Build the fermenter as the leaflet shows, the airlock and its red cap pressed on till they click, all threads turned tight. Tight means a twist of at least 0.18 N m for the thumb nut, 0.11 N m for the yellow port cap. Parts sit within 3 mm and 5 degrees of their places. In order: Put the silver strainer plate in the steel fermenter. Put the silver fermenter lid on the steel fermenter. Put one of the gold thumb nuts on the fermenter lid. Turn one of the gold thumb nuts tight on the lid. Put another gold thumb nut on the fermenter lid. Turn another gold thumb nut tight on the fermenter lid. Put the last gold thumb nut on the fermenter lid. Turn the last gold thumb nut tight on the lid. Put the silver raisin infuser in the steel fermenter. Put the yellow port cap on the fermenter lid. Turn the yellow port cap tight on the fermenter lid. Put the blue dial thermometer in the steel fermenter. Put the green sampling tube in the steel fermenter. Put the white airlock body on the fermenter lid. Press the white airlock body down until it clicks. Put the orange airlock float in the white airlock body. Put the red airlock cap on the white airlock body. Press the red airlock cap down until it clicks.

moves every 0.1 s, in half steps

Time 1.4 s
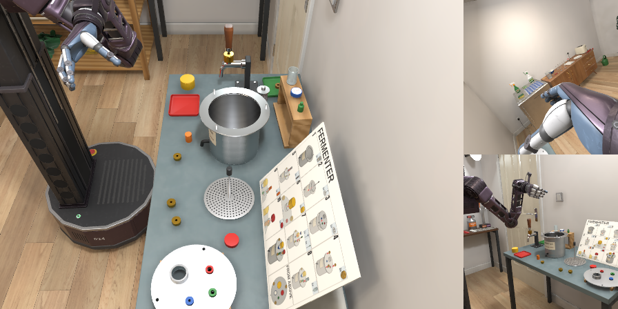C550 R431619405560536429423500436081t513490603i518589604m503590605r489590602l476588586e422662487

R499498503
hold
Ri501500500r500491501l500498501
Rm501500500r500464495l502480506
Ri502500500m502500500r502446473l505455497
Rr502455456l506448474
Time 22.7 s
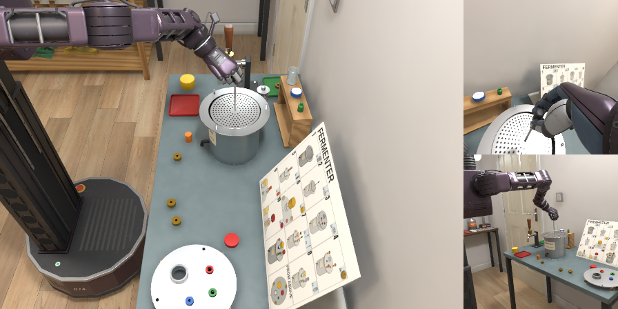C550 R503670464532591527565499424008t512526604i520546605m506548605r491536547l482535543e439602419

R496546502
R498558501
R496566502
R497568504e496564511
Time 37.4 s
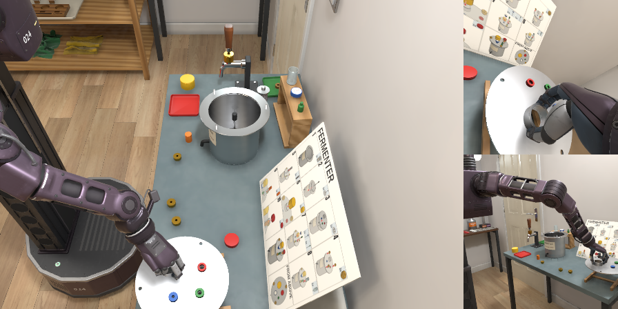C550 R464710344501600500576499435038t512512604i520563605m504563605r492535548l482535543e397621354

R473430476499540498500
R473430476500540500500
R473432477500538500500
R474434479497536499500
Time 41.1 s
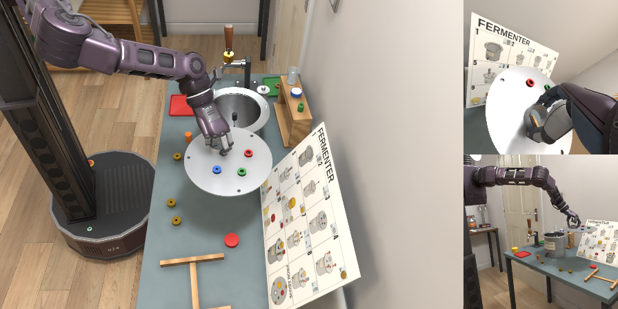C550 R495676414500600499561499421038t512513604i520563605m504563605r492535548l482535543e422599404

B523566552
B523565551
B522563549
B521558545
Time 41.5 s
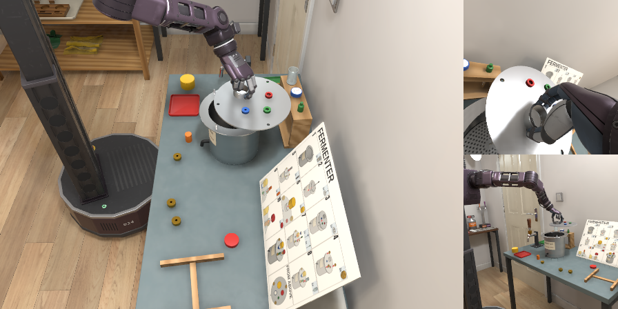C550 R509676465500600499572499431038t512513604i520563605m504563605r492535548l482535543e438599445

B519553541
Rt502530492i498483496m502484495r500501499 B517546536
B514539531
B511530524
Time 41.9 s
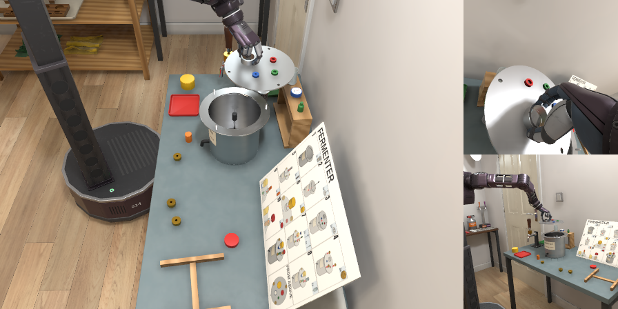C550 R513676498500600499578499438038t511512604i520563605m506564606r492536547l482535543e446599476

B508521517
B505513510
hold
Rt506530492i497483496m498484495
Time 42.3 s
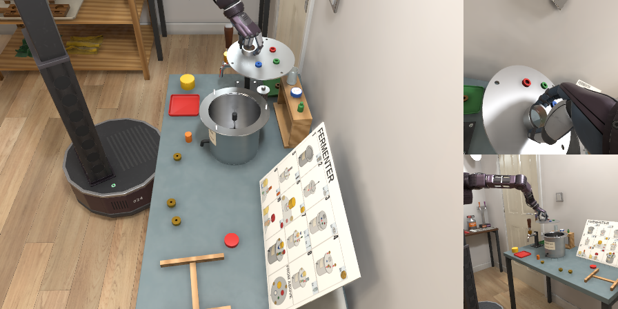C550 R514676510500600499581499441038t509513604i521563605m507564606r492536547l482535543e448599486

hold
hold
hold
R493498490499514498500
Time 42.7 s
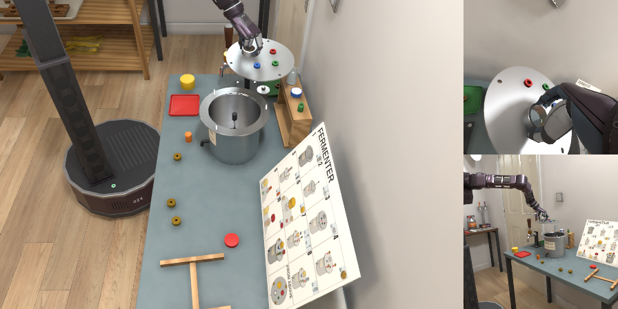C550 R514676509500600499580499440038t511512604i519563605m506563606r492536547l482535543e448599486

R489506472499530498500
R486510458499538498500
R486510458497540499500
R487508460497540499500
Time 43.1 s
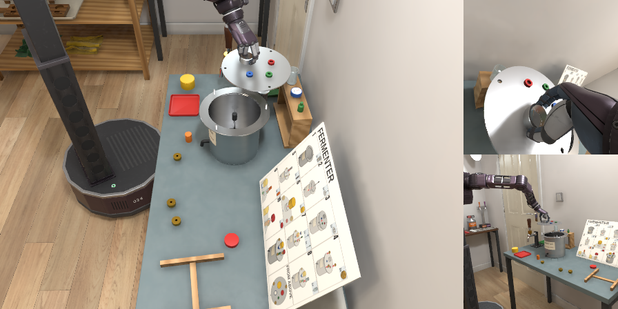C550 R512678502500600499565499424038t511512604i519563605m506563606r492536547l482535543e448600486

R486508462499540498500
R486508462499538498500
R485508460497538499500
R486508462497538499500t505530492m499484494
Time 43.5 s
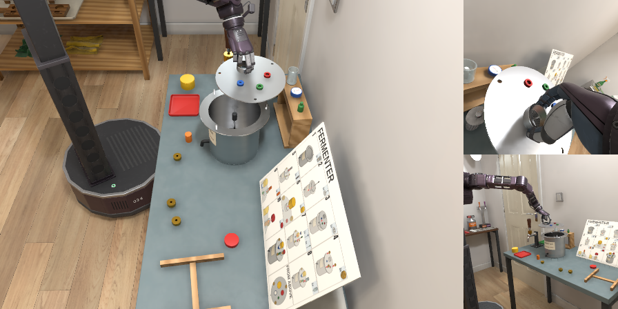C550 R510681493500600499540499408038t512512604i519563605m506563606r492536547l482535543e449601487

R487508460497540499500
R488508461497540499500
R487508460497540499500
R488508461497540499500
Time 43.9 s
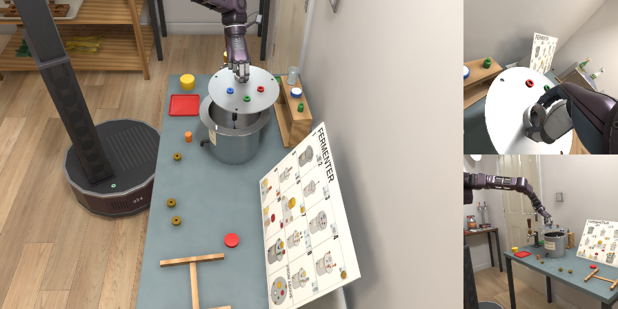C550 R508684485500600498513498401038t514512604i519563606m505563606r492536547l482535543e450603489

R486508462497538499500
R486508462497538499500
R487506464497536499500
R490504471497530499500t501530491
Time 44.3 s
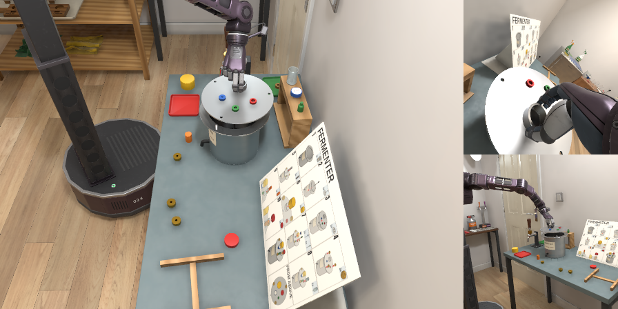C550 R506686478500600498488498401038t514512604i519563606m505563606r492536547l482535543e451606491

R490502480497522499500
R493500490
R496496497498504501500
hold
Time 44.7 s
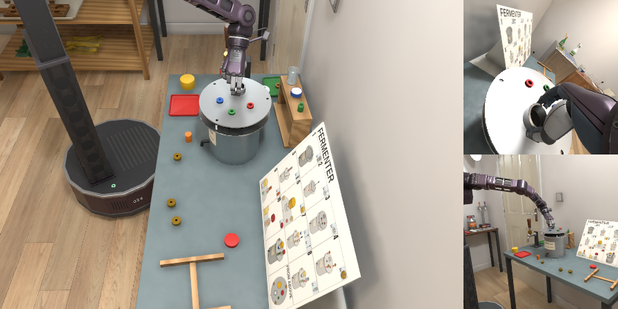C550 R505687475499600497480497402038t513512604i519563606m505563606r492536547l482535543e452607493

hold
hold
hold
hold
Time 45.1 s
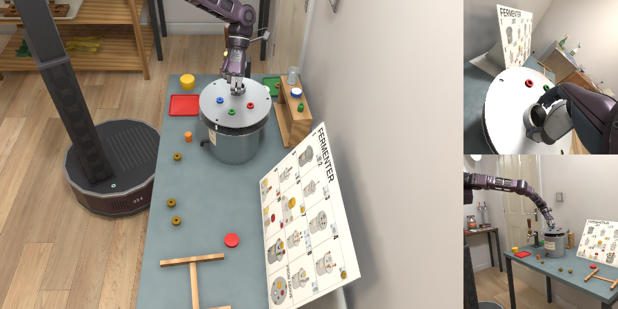C550 R505687475499600497480497402038t513512604i519563606m505563606r492536547l482535543e452607493

R496498500
R496500500496500500500
R495504498t501530492
R496504500494500501500
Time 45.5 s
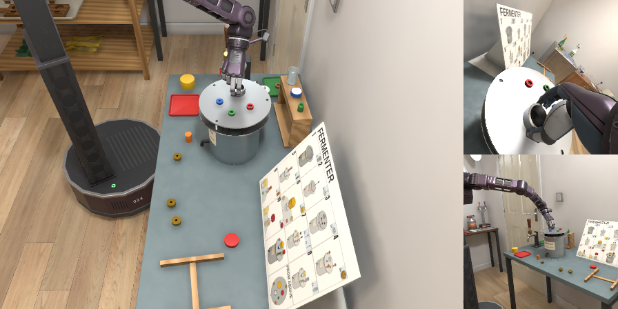C550 R505688475499600496481496402038t513512604i519563606m505563606r492536547l482535543e452608493

R496504500
R497504499
R497504499
R496504502
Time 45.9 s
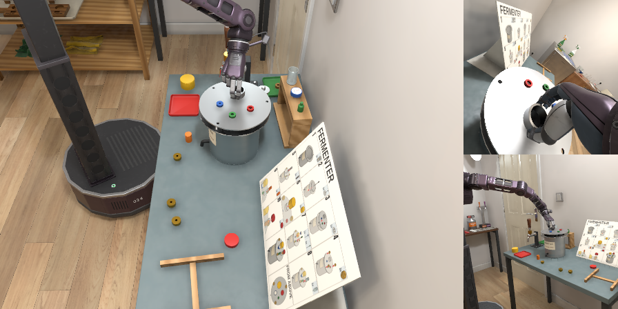C550 R505690474499600495481495402038t511512604i519563606m505563606r492536547l482535543e453609495

R496506502
R496506502
R496506502
R498494501
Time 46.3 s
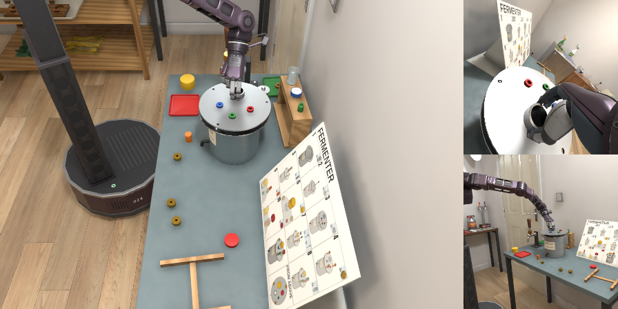C550 R505691475499600495480494402038t511512604i519563605m505563606r492536547l482535543e453610495

R498494501
hold
hold
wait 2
R496490502
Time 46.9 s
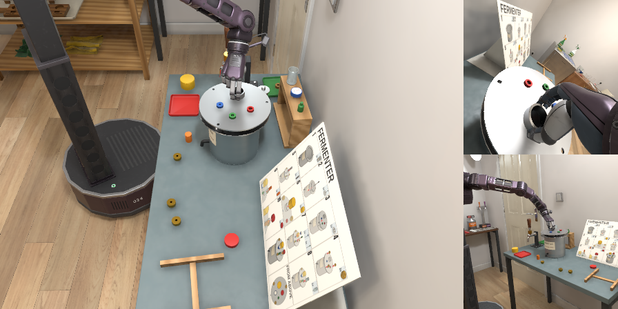C550 R505691474499600495481495402038t511512604i519563606m505563606r492536547l482535543e453610495

R496486502t504530492
R498484501
R497486504
hold
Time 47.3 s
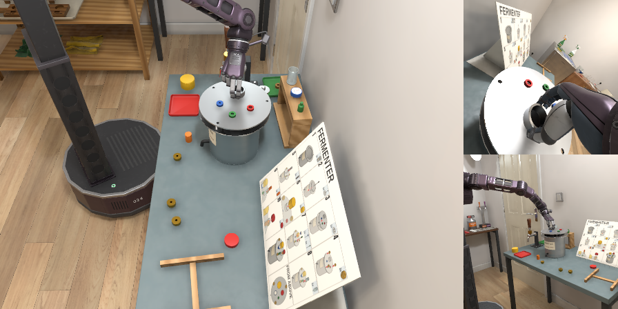C550 R505689474499600495481495402038t511512604i519563606m505563606r492536547l482535543e453609494

R496492502
hold
R498494501
hold
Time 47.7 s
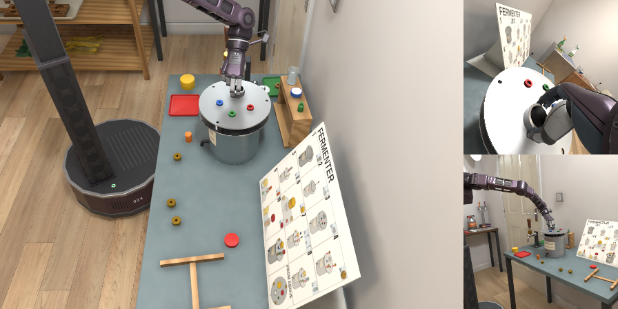C550 R505689474499600495481495402038t511512604i519563606m505563606r492536547l482535543e452608494

hold
hold
R496496502497502499500
R496498502497504499500
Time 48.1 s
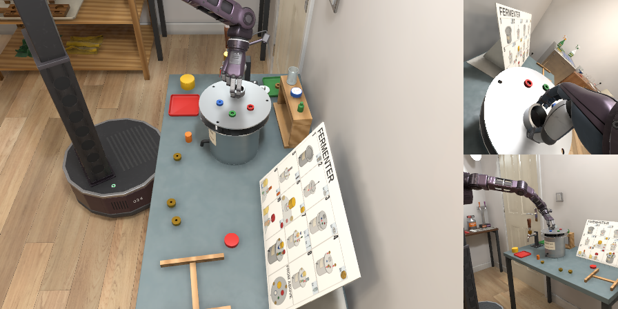C550 R505689474499600495480495402038t511512604i519563606m505563606r492536547l482535543e453608494

R496500502497504499500
R497502504497504499500
R497502504
R496504502499502498500
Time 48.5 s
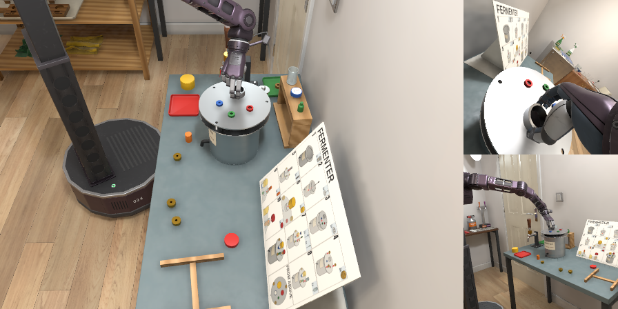C550 R505690475499600494478494403038t511512604i519563606m505563606r492536547l482535543e453610495

R498504501
R498506501
R498504501
R496504502t505530492
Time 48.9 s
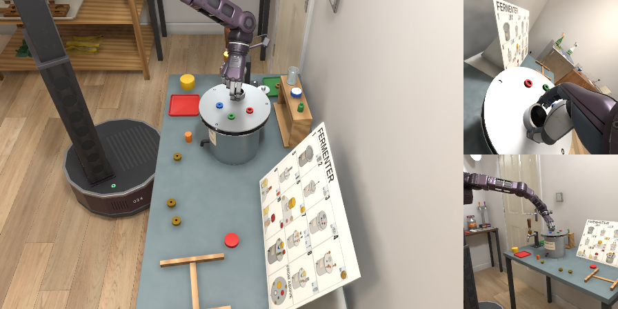C550 R505692475500600494477494403038t511512604i519563606m505563606r492536547l482535543e453611496

R496504502
R496506502
R496506502
R496506502
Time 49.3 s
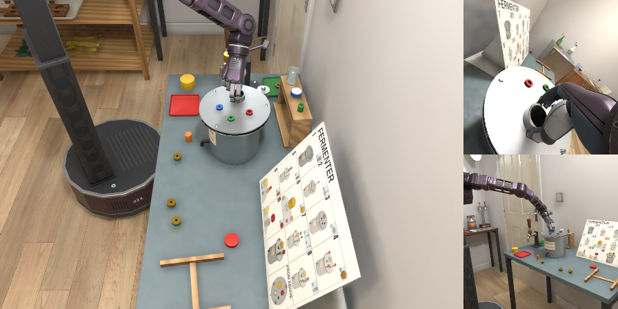C550 R505694475500600494477494403038t513512604i519563606m505563606r492536547l482535543e454612497

R496506502
R496504502
R496502502
hold
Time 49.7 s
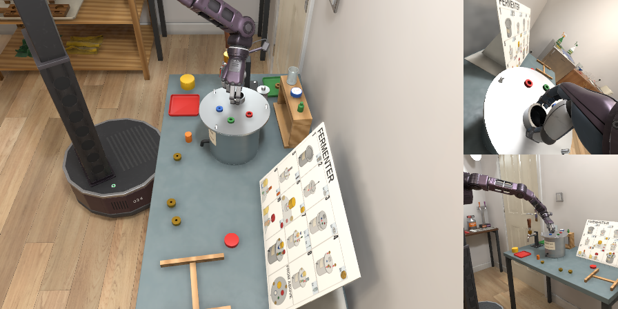C550 R505695475500600494477494403038t513512604i519563606m505562606r492536547l482535543e454613498

hold
R498500501t502523495i499487497m500488496
Rt500508499i500496499m500496499
Rt500499500i500501500m500501500
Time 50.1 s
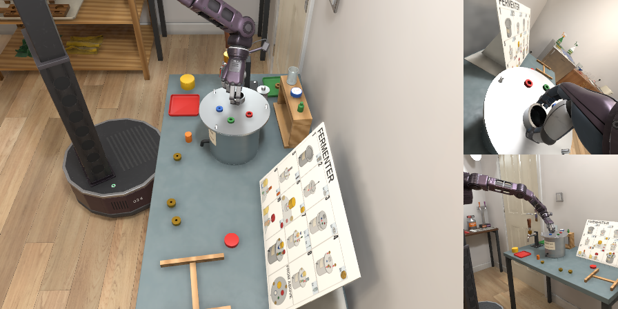C550 R505696475500600494477494403039t512511604i520563605m505563606r492536547l482535543e454614499

Rt500497500i500503500m500503500
Rt500495500i499505500m500505500
R496500502500500500500t501489500i500513500m500514500r500500503l500500501
Ri500510500m500511500r500499503l501498504
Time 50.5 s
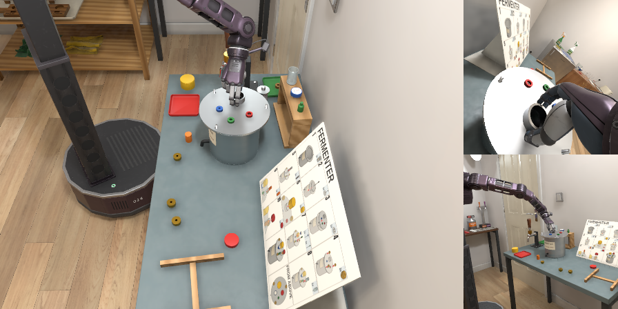C550 R505696474500600494477494403049t512507604i519569606m505569606r492536547l482535543e454614499

Rt501491500r500498506l500499504
R499500503t500495500r500499504l500499502
Rm501500500r500500503l501499502
R499496503t500499500r500500502l501499502
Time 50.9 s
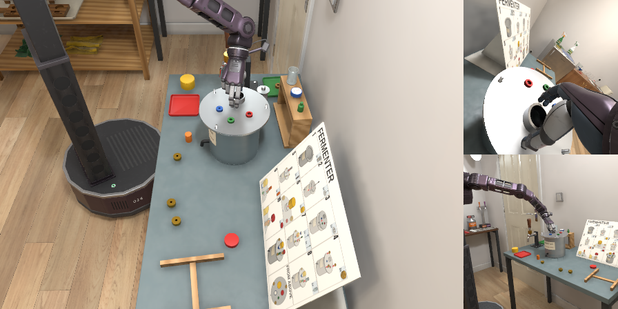C550 R505696474500600494477494403065t513499604i519576606m505576606r492534553l482533547e454614499

R499484503t500501500
R498470501t500503500r500500502
R496460502t500504500r500500501l500500501
R496458502l500500501
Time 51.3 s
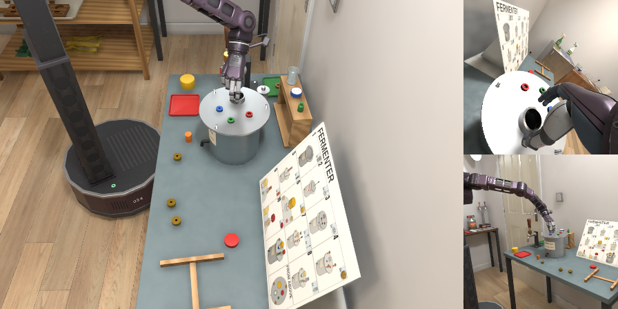C550 R505691475500600494477494403062t513501604i519576606m506576606r492534555l482533549e453611496

R498462501l500500501e498474487
R498470501i501500500e501478493
R499482503
R496492502
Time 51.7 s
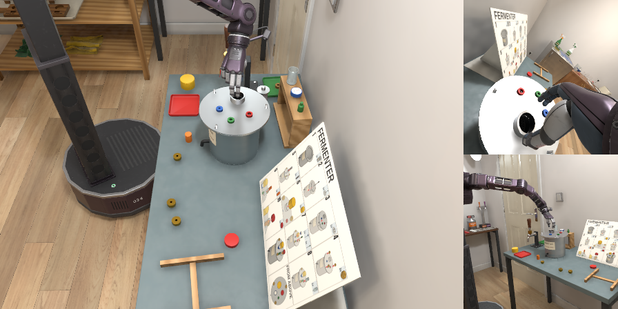C550 R505685475500600494477494403061t513502604i520576606m506576606r492534555l482533550e453606494

hold
hold
hold
B499500497
B497498487
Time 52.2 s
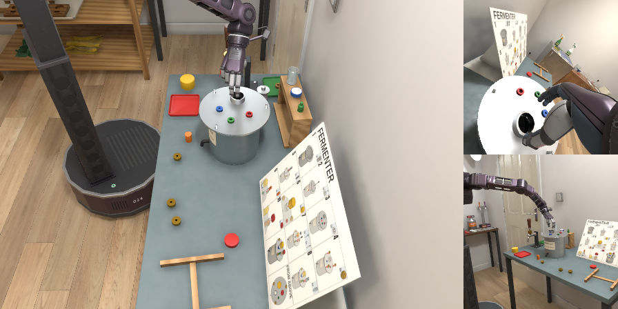C550 R505685475500600494477494403061t513502604i520576606m506576606r492534555l482533550e452606493

B494496472
B491495457
B488494444
B486493435
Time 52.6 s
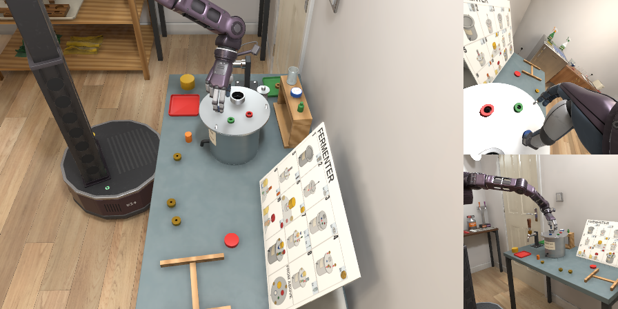C550 R494685458499600494468494405061t513502604i520576606m506576606r492534555l482533550e442606479

B485492429
B484491426
B484491426
B485492430
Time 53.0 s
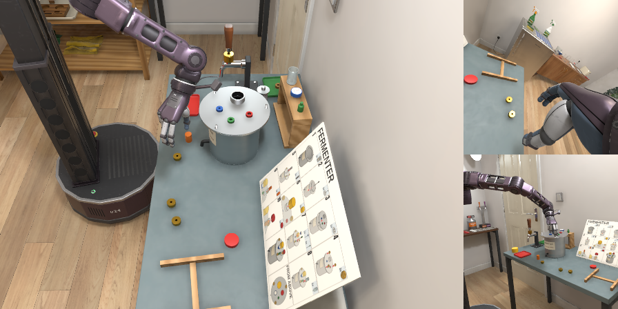C550 R461685421498600494447494416061t513502604i520576606m506576606r492534555l482533550e418606456

B486493436
B488494445
B491495458
B494497472
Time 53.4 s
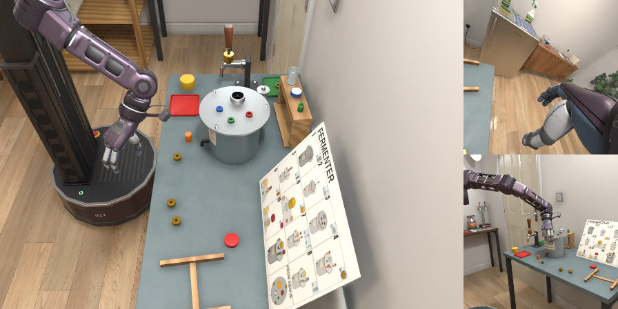C550 R432685400497600495433494426061t513502604i520576606m506576606r492534555l482533550e396606442

B497498487
hold
hold
hold
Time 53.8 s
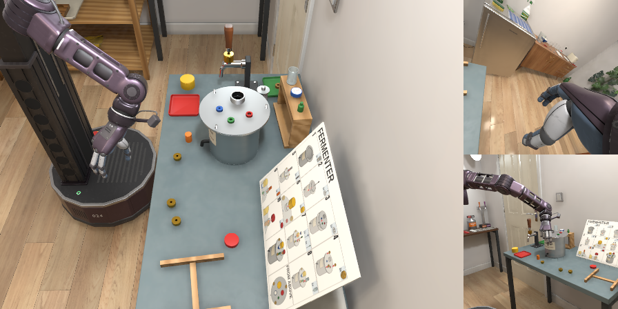C550 R428685398497600495432494427061t513502604i520576606m506576606r492534555l482533550e393606440

hold
hold
R508510521500488500500t500506500i500492500m500491500
R519522540502476499500i500490500m500490500
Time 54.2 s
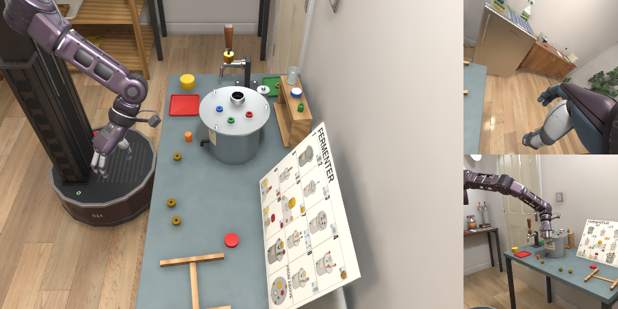C550 R429686399497600495433494426059t513503604i520574606m506575606r492534555l482533550e393606440

R527534556502466499500m500495499
R530538561502462499500t499505500m500496499
R532540565502458499500t499505500
R532540567502458499500
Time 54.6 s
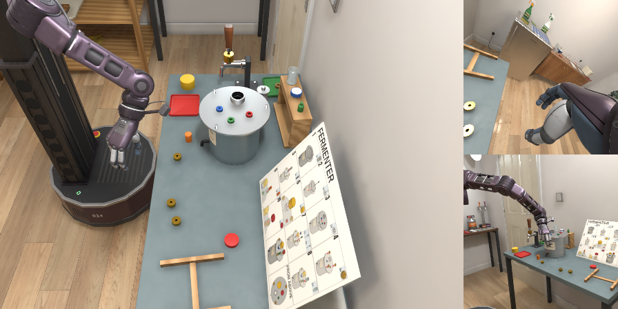C550 R435693410499600495454495411044t513510604i520566606m506567605r492534555l482533550e394608441

R532540567502458499500t500507500i499496500m500497500
R534540566502458499500t500501500i500499500m499500500
R534540566502458499500
R532542565503458501500i500502500m500501500
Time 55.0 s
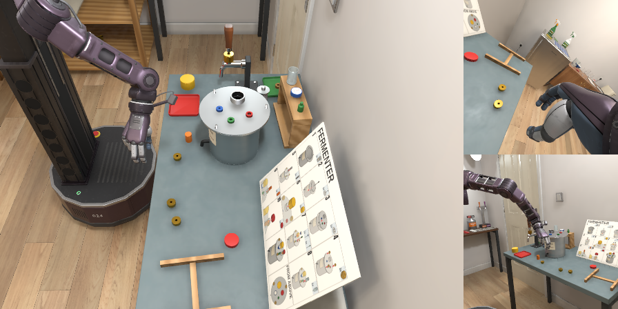C550 R441700421500600496478496403038t512514604i520564606m505565605r492534555l482533550e397611444

R532540565503458501500
R532540565503458501500
R532540565502458499500
R533542564502458499500
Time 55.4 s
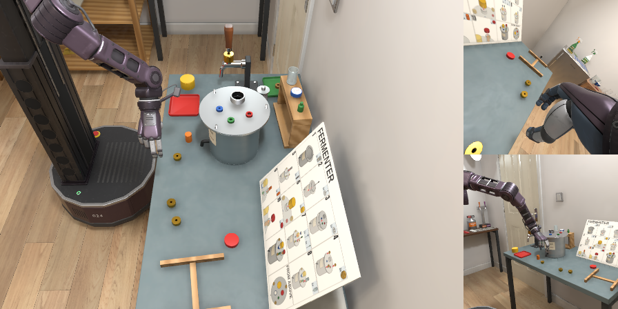C550 R448710435500600498510498401040t512513604i520566606m505566605r492534555l482533550e402616448

R532544560502458499500
R531546558503458501500
R524550549503462501500
R519550540503466501500
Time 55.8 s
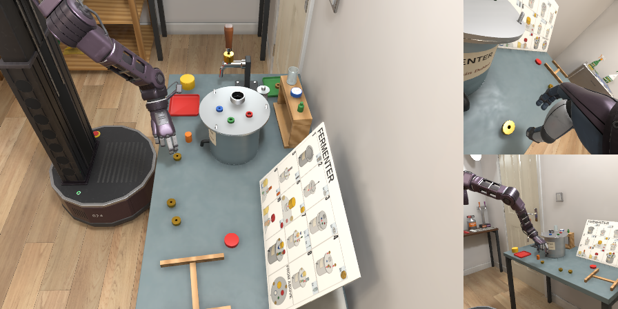C550 R454718445500600499535499406040t512513604i520566606m505566605r492534555l482533550e406622454

R510544526502472499500e513526527
R504534513500478500500e508520521
R501520506
R499508503500496500500
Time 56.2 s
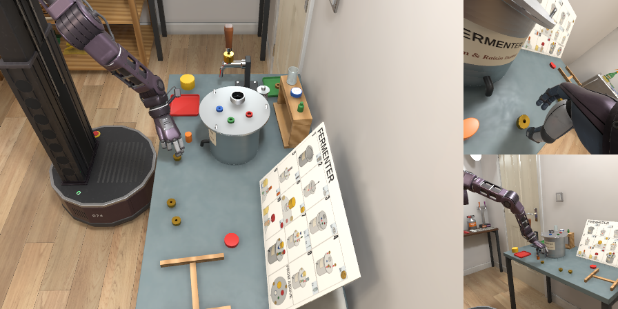C550 R456727450500600500551500414040t512513604i520566606m505566605r492534555l482533550e408627458

hold
hold
hold
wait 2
R501518502
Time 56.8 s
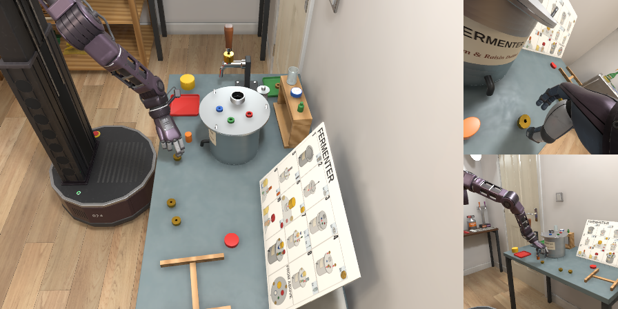C550 R456727450500600500552500414040t512513604i520566606m505566605r492534555l482533550e408627458

R501536502
R499546503
R499540503
R499532503
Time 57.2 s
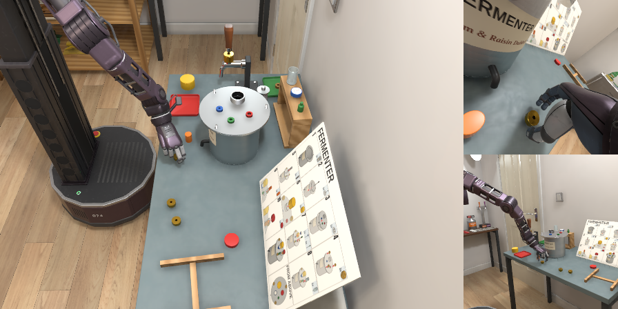C550 R456736450500600500552501414040t512513604i520566606m505566605r492534555l482533550e409634464

R499524503
R498512501
R498504501
hold
hold
